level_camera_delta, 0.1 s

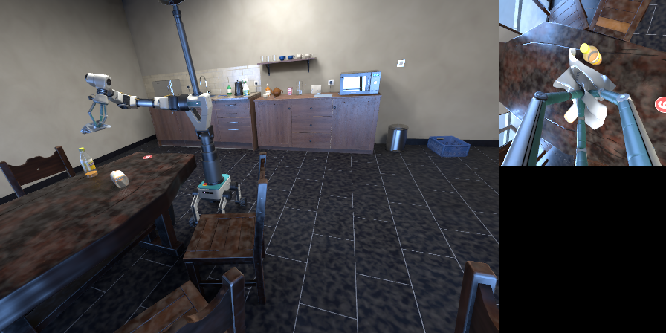R -1027 274 1474, -26 91 -32, 59 42 69, 5, tips 0 -7 198, 7 8 199, -9 1 198. Base. Camera 1375, -4 41 91, 100 9 0

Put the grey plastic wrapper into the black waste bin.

R501500500500500500495t500507498i488490495m512497495 B444477430
